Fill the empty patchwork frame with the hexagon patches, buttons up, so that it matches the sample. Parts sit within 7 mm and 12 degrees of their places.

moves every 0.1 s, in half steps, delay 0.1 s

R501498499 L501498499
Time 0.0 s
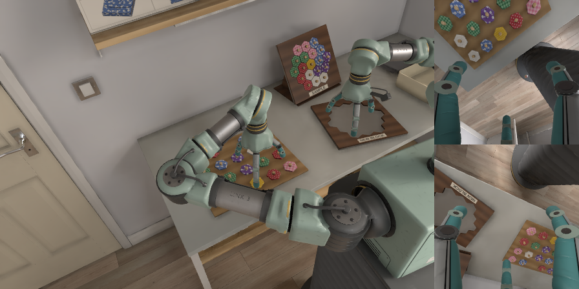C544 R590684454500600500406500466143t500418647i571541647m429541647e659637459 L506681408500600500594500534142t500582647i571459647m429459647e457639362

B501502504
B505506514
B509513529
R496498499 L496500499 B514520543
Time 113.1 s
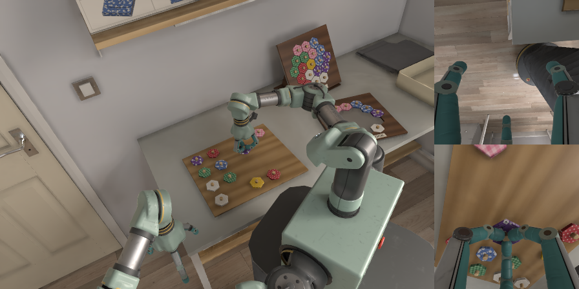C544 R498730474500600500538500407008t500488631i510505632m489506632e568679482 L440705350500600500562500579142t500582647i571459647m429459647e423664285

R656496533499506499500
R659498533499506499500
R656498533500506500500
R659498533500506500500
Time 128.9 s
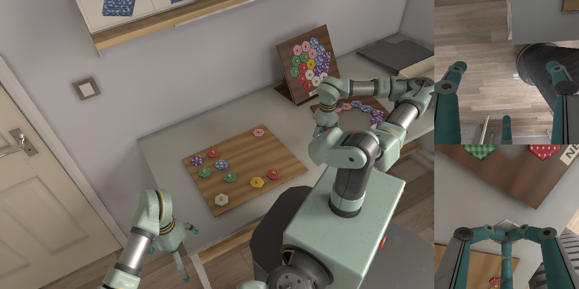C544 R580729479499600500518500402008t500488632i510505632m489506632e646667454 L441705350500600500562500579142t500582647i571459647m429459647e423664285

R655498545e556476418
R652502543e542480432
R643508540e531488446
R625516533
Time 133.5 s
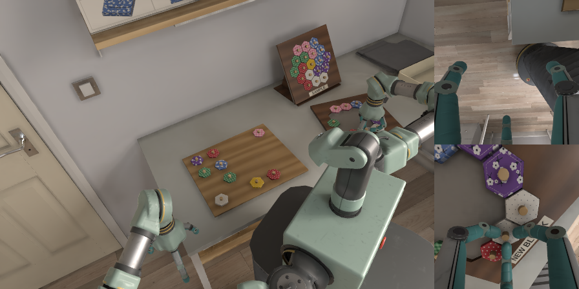C544 R627740492500600500516500401024t500480633i517510632m483510632e660664432 L441705351500600500562500579142t500582647i571459647m429459647e423664285

R500476497
R490462493
R472450489500496500500e497490503
R440448481500492500500e492494514
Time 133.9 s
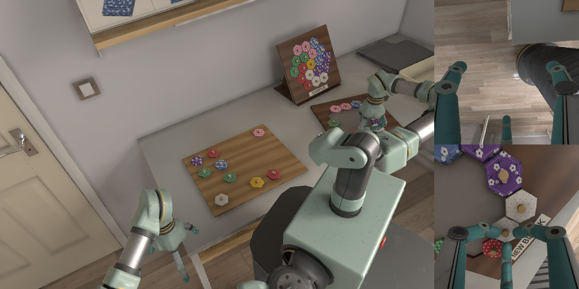C544 R627737492500600500516500401024t500480633i517510632m483510632e660663432 L441705351500600500562500579142t500582647i571459647m429459647e423664285

R409454472500488500500
R381468464500484500500
R365482457500482500500
R355492453500482500500
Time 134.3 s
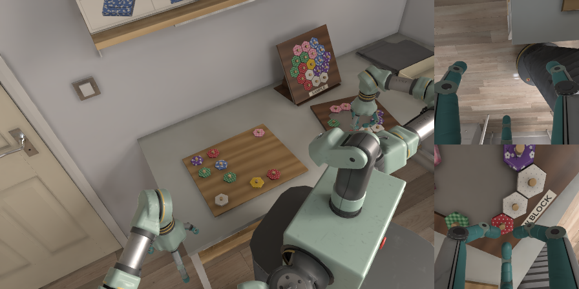C544 R614729489500600500521500402024t500480633i517510632m483510632e659662435 L441705350500600500562500579142t500582647i571459647m429459647e423664285

R354496449500482500500e451522578
R354498446500480500500e438530588
R355498442499480501500e424534594
R358496439499480501500
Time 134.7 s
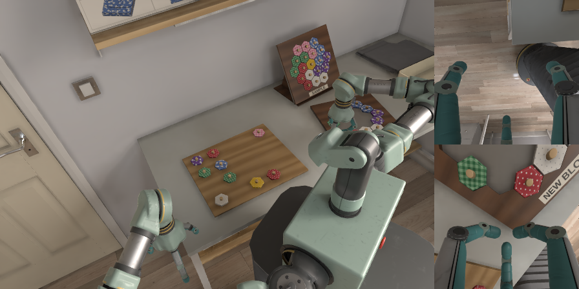C544 R589729481501600500532500405024t500480633i517510632m483510632e651665447 L441705351500600500562500579142t500582647i571459647m429459647e423664285

R359496435499482501500
R361496430501480501500
R362498426500480500500
R365498423500480500500
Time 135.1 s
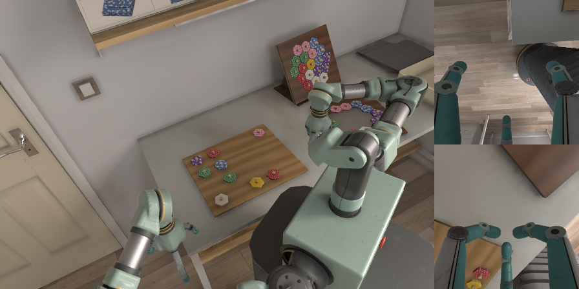C544 R565729470500600500543500409024t500480633i517510632m483510632e635670464 L441705351500600500562500579142t500582647i571459647m429459647e423664285

R366498419499482501500
R371498418499482501500e335528568
R376498418500482503500
R389498424500482500500
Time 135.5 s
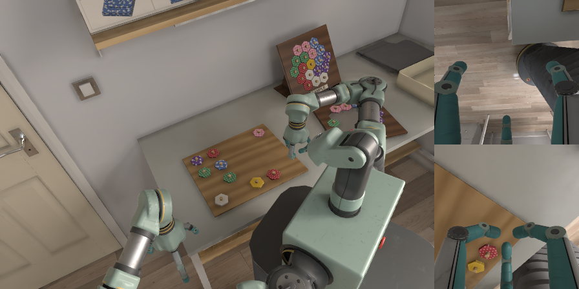C544 R543729457500600500552500415024t500480633i517510632m483510632e609677478 L441705351500600500562500579142t500582647i571459647m429459647e423664285

R406498436500486500500
R429500450500490500500
R454500466499492501500
R474500480
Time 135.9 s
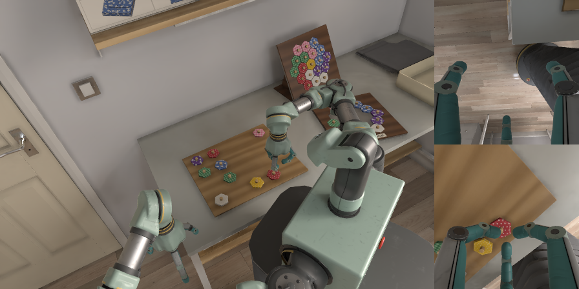C544 R525729446501600500560500420024t500480633i517510632m483510632e584679482 L440705350500600500562500579142t500582647i571459647m429459647e423664285

hold
hold
hold
hold
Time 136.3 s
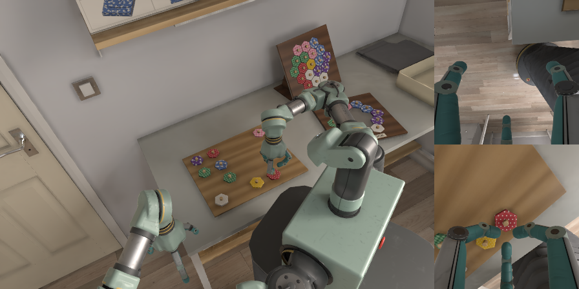C544 R522729443500600499562499421024t500480633i517510632m483510632e579680482 L441705350500600500562500579142t500582647i571459647m429459647e423664285

hold
R503498500
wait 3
R503510500
R503522503
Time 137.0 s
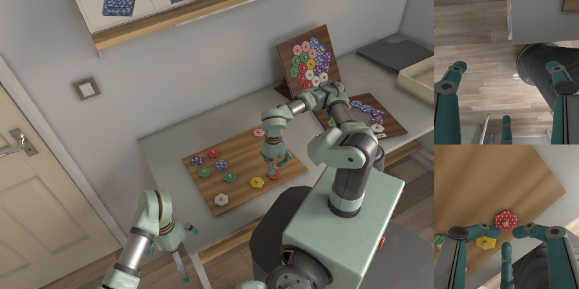C544 R522729444500600499561499421024t500480633i517510632m483510632e580680483 L441705350500600500562500579142t500582647i571459647m429459647e423664285

R503536503
R501542501
R503540500
R501532499
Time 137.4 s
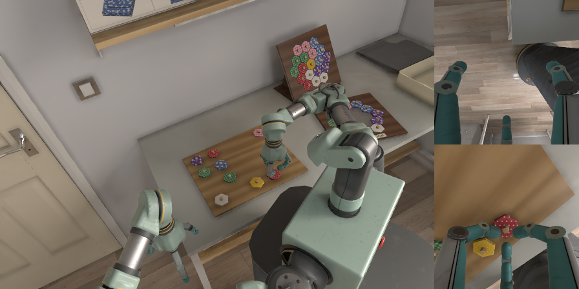C544 R522736444500600499561499421024t500480633i517510632m483510632e581683482 L441705350500600500562500579142t500582647i571459647m429459647e423664285

R501522499
R501514499
R501508499
R501502499
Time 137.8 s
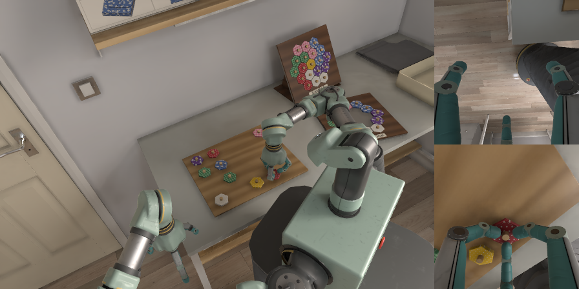C544 R522740444500600499561499421024t500480633i517510632m483510632e581685482 L441705350500600500562500579142t500582647i571459647m429459647e423664285

hold
hold
Rt500505499i497498500m503498500
Ri496498500m504498500
Rt500505500i496498500m504498500
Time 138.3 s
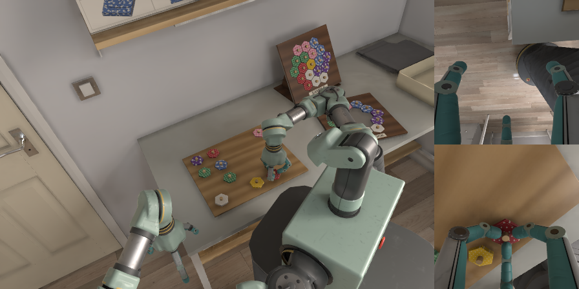C544 R522740444500600499561499421020t500483632i516509633m484509632e581686482 L441705350500600500562500579142t500582647i571459647m429459647e423664285

Rt500504500i496498500m504498500
Rt500503500i496498500m504498500
Rt500504500i496497500m504497500
Rt500499500i496497500m499500500
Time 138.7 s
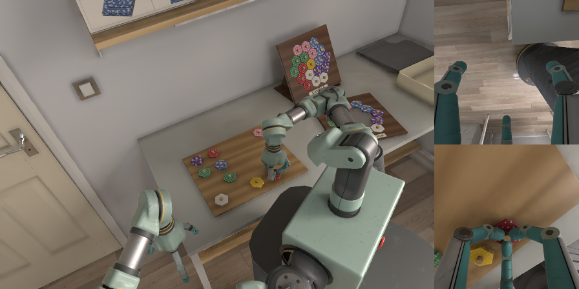C544 R522740444500600499561499421010t500488633i511507633m489507633e581686482 L441705350500600500562500579142t500582647i571459647m429459647e423664285

Rt500501499i498499498m502498498
Rt500504497i494497495m507496495
Rt500506496i494497494m509495494
R501496499m508496495
R501482499
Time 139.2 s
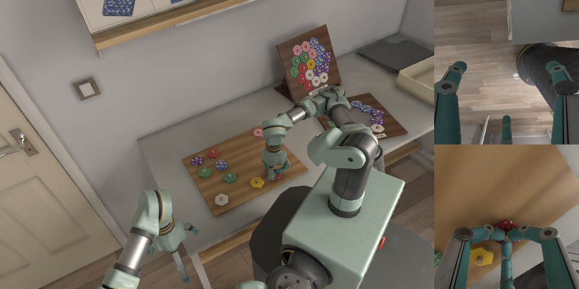C544 R522740444500600499561499421008t500488632i510506632m489506632e581686482 L441705350500600500562500579142t500582647i571459647m429459647e423664285

R504466501
R517450511501502501500
R537444525501506501500
R563450545500512500500
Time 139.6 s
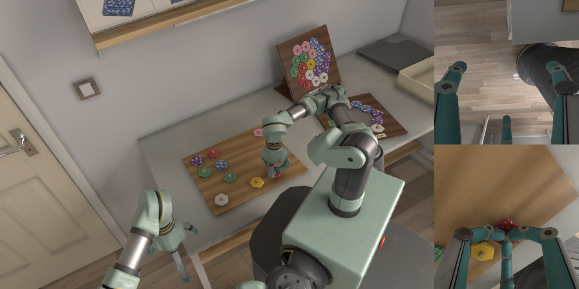C544 R523736445500600500561500421008t500488632i510506632m490506632e582683482 L441705350500600500562500579142t500582647i571459647m429459647e423664285

R587462563500516500500
R607478577500518500500
R618488585500520500500
R625496587501520499500
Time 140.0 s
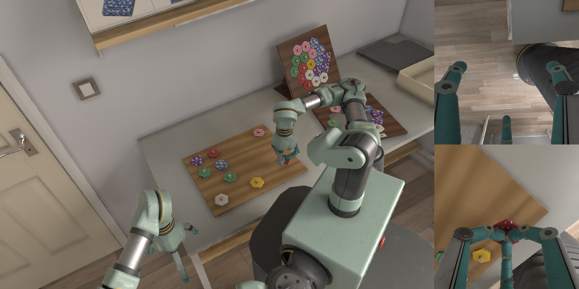C544 R535729454499600500555500416008t500488632i510506632m490506632e600678480 L441705350500600500562500579142t500582647i571459647m429459647e423664285

R625498587501520499500
R627498585501520499500
R628496584500522500500
R629496582500522500500
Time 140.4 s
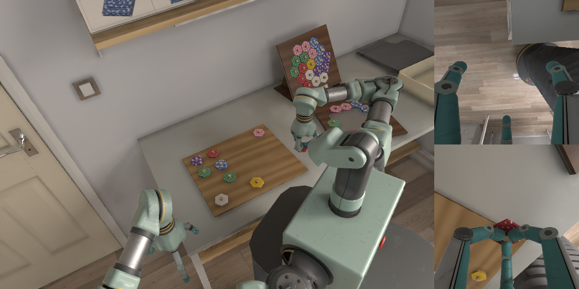C544 R556729469500600500545500411008t500488632i510506632m490506632e626673470 L441705350500600500562500579142t500582647i571459647m429459647e423664285

R631498581501522499500
R629498580501520499500e570478434
R629498577501520499500e559484440
R626502574501520499500e549492447
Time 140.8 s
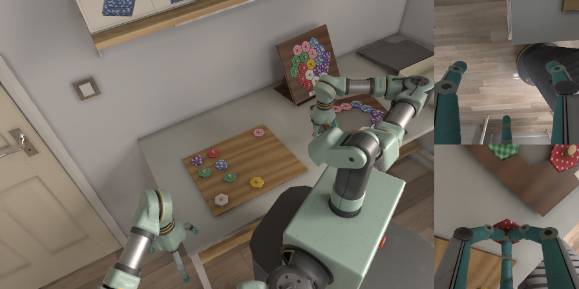C544 R577729483500600500533500406008t500488632i510506632m490506632e643667457 L441705350500600500562500579142t500582647i571459647m429459647e423664285

R621508568501520499500
R608518559501518499500
R588524547501514499500t500505497i494496496m507495495
R561522532
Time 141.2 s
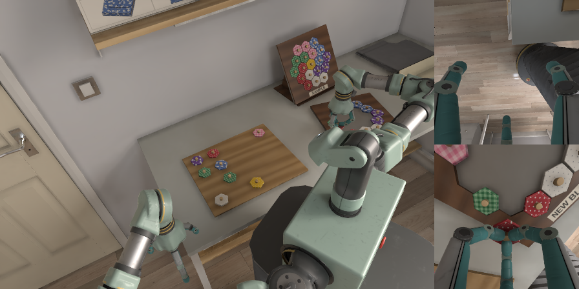C544 R598731496500600499522500402008t500488632i510506632m490506632e650666449 L441705351500600500562500579142t500582647i571459647m429459647e423664285

R538518518500506500500
R520508508
hold
R501498499
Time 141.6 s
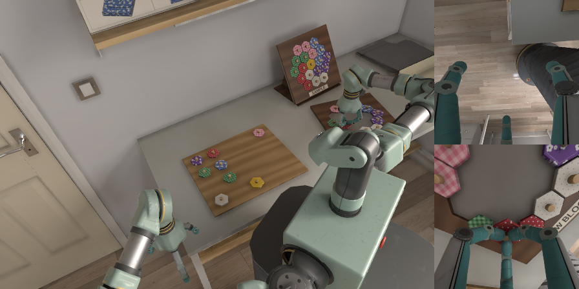C544 R606734500500600499518499402008t500488632i510506632m490506632e651665447 L441705351500600500562500579142t500582647i571459647m429459647e423664285

hold
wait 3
R497496497
hold
hold
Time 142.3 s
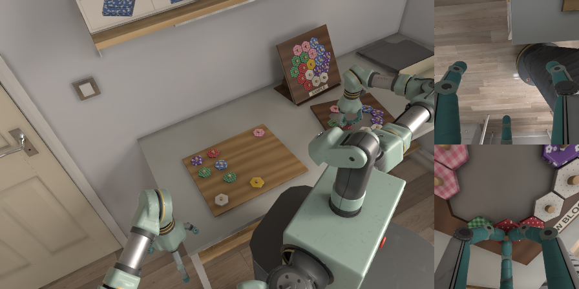C544 R606735501500600499517499402008t500488632i510506632m490506632e651665447 L441705351500600500562500579142t500582647i571459647m429459647e423664285

hold
R499504496500496500500
R497510497500494500500
R497516497500494500500
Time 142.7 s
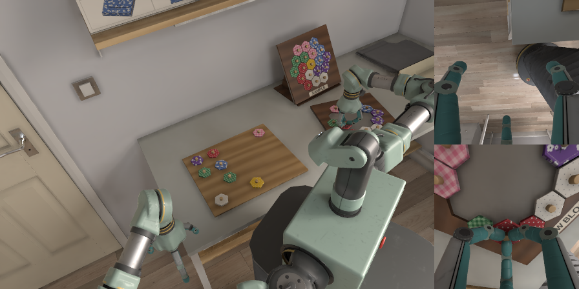C544 R606735500500600499518499402008t500488632i510506632m490506632e651665447 L441705351500600500562500579142t500582647i571459647m429459647e423664285

R497518497
R500516497
R500514497
R500510497
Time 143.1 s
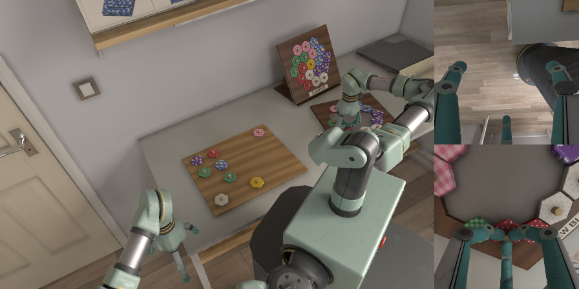C544 R606738500500600499521499402008t500488632i510506632m490506632e651666448 L441705351500600500562500579142t500582647i571459647m429459647e423664285

R499508496
R497504494
hold
hold
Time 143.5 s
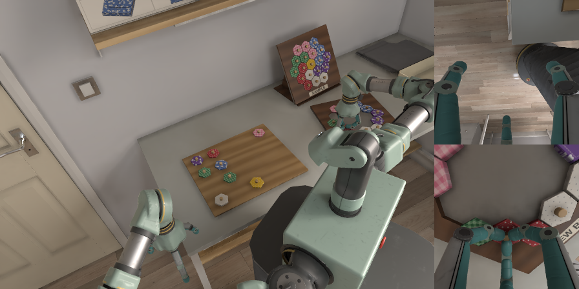C544 R605740500500600499520499402008t500488632i511505632m490506632e650666448 L441705351500600500562500579142t500582647i571459647m429459647e423664285

Rt500506496i493496495m508495494
Rt500507495i491496494m509494493
Ri491495494
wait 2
Rt500504498i495498498m505497497
Rt500501500i499500500m501500500
Rt500498500i501501500m499501500
Rt500497500i502501500m497501500
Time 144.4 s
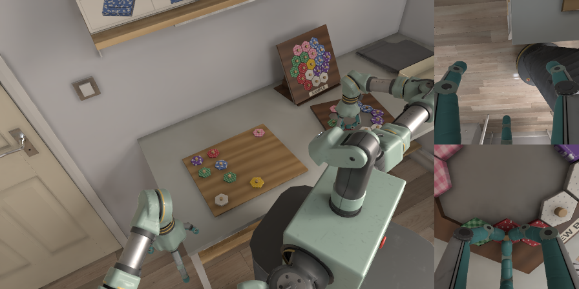C544 R605740500500600499520499402009t500487632i511506632m490506632e650666448 L441705351500600500562500579142t500582647i571459647m429459647e423664285

Rt500496499i503502499m496502499
Rt500494500i505503500m495503500
Rt500496500i505503500m496503500
Ri503502501m497502501
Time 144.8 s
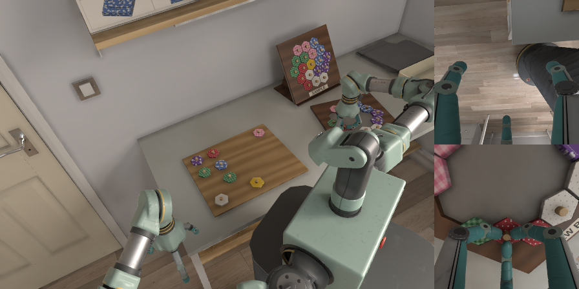C544 R605740500500600499520499402020t500482632i515508632m485509632e650666448 L441705350500600500562500579142t500582647i571459647m429459647e423664285

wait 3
R500496497
R500494497
R500492497
R500484497
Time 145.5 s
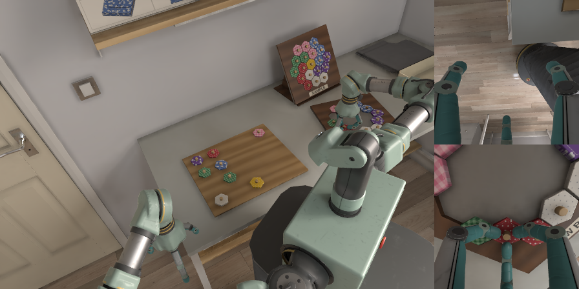C544 R605740500500600499520499402023t500481632i517510633m483510633e650666448 L441705351500600500562500579142t500582647i571459647m429459647e423664285

R500474497
R490462493
R470450485
R440446472500504500500e487502516
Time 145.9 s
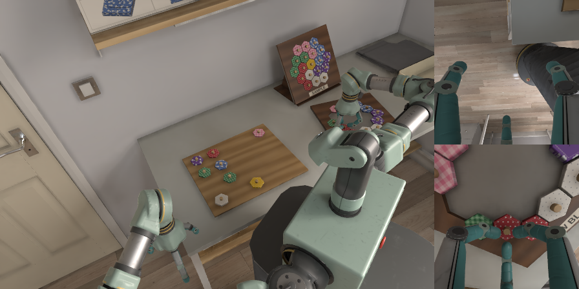C544 R604736500500600499520499402023t500481632i517510633m483510633e651665448 L441705351500600500562500579142t500582647i571459647m429459647e423664285

R406454458500506500500e475510531
R379468446500508500500e464518546
R361482439500510500500e444522563
R352490433500510500500e428524573
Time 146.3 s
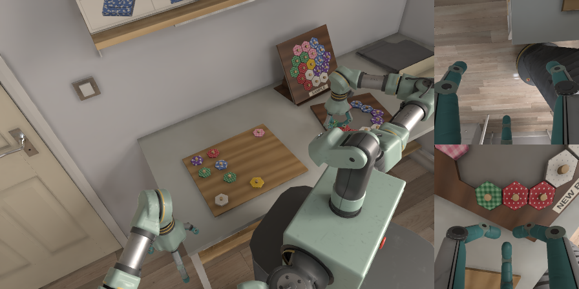C544 R589729493500600500517500401023t500481632i517510633m483510633e648666452 L441705350500600500562500579142t500582647i571459647m429459647e423664285

R348496432500512500500
R347498430500512500500
R347498430500512500500
R347496430500510500500
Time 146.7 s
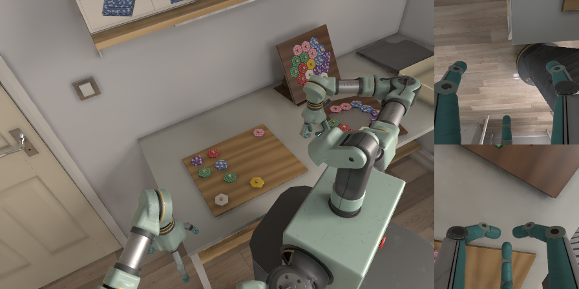C544 R563729482501600500510500401023t500481632i517510633m483510633e634671464 L441705351500600500562500579142t500582647i571459647m429459647e423664285

R348496432500510503500
R348496432500510503500e339528563
R348498432500512503500e331522552
R347498430500512500500
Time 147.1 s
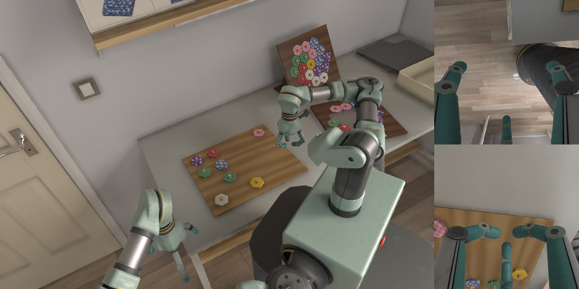C544 R537729471500600500505500400023t500481632i517510633m483510633e611676477 L441705351500600500562500579142t500582647i571459647m429459647e423664285

R348498432500512500500
R348496432500510500500
R348496432499510501500
R351498432499510501500
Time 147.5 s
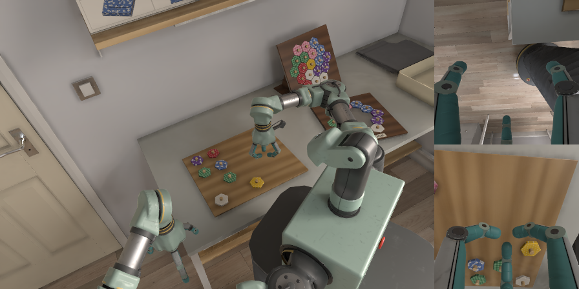C544 R512729459501600500498500400023t500481632i517510633m483510633e581679483 L440705350500600500562500579142t500582647i571459647m429459647e423664285

R355498433501510501500
R371498440501510501500
R391498449501508501500
R419500462500506503500
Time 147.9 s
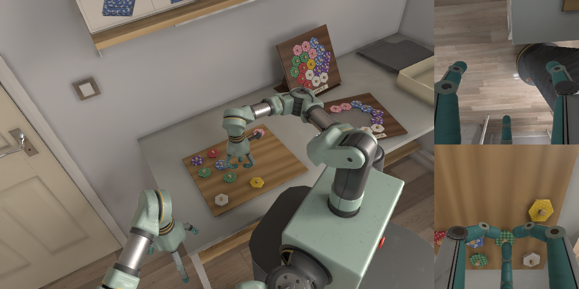C544 R488729449501600500492500400023t500481632i517510633m483510633e553681479 L440705350500600500562500579142t500582647i571459647m429459647e423664285

R446500475500504503500
R472500486
R489498494
hold
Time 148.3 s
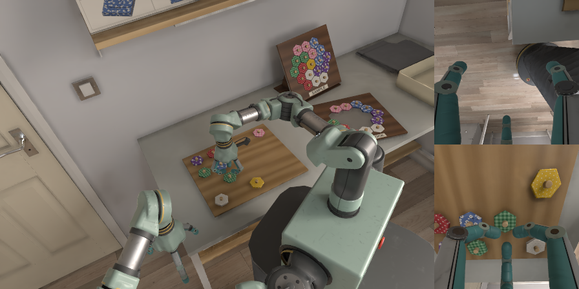C544 R478729444500600500490500401023t500481632i517510633m483510633e541681474 L440705350500600500562500579142t500582647i571459647m429459647e423664285

R500498500500500500500
R503498500
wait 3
R504498501
R506498503
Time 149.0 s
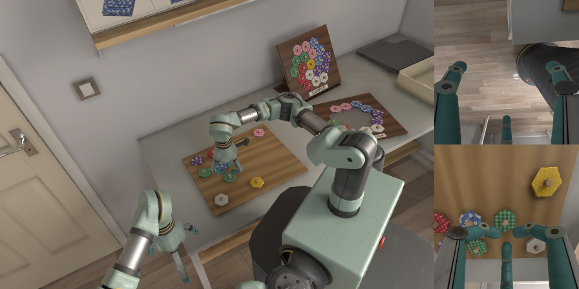C544 R478729444500600500490500401023t500481632i517510633m483510633e541681474 L440705350500600500562500579142t500582647i571459647m429459647e423664285

hold
hold
hold
R503510500
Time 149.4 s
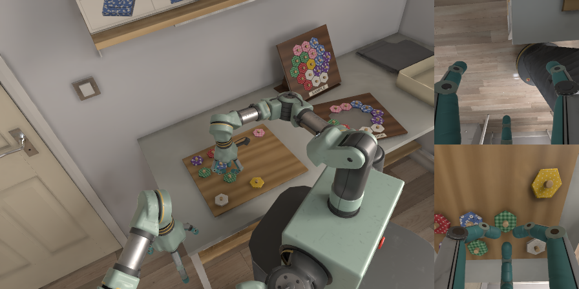C544 R478729445500600500490500401023t500481632i517510633m483510633e541681474 L440705350500600500562500579142t500582647i571459647m429459647e423664285

R501524501
R503538503
R503542503
R504538501
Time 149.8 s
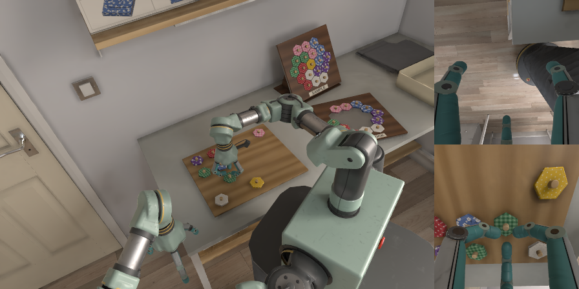C544 R478734445500600500490500401023t500481632i517510633m483510633e541683474 L440705350500600500562500579142t500582647i571459647m429459647e423664285

R503532500
R501522499
R501516499
hold
